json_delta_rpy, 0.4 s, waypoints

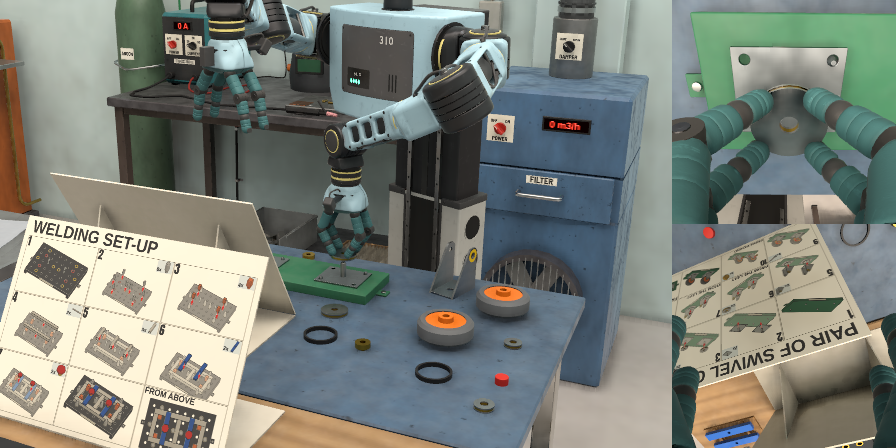R 549 56 1184, 0 0 -100, 0 100 0, 112, tips 19 -66 131, 19 66 131, -19 66 131, -19 -66 131. L 288 82 887, 0 0 -100, 34 -94 0, 17, tips 21 19 131, 19 -14 132, -19 -17 132, -19 22 132. Base. Camera 1463 1202 1495, -68 -66 -33, -70 71 1

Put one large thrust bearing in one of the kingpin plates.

{"right": {"position": {"x": 0.0, "y": 0.0, "z": -0.1}, "rotation": {"roll": 0.1, "pitch": 0.0, "yaw": 0.0}}, "left": {"position": {"x": 0.1, "y": -0.4, "z": -7.9}, "grip": 0.02, "thumb": {"thumb_x": -1.5, "thumb_y": -12.7, "thumb_z": -4.3}, "index": {"index_x": 0.0, "index_y": 23.9, "index_z": -10.9}, "middle": {"middle_x": 0.0, "middle_y": 21.1, "middle_z": -8.9}, "ring": {"ring_x": 0.0, "ring_y": -21.7, "ring_z": -8.2}}, "base": {"forward": 0.0, "left": -0.1, "turn_left": 0.0}}
